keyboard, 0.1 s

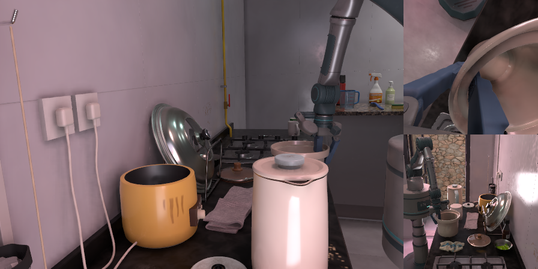R 414 334 1117, -5 100 0, -100 -5 4, 10. Camera 436, -1 19 98, 100 4 0

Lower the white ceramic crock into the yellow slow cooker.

> r4 x9
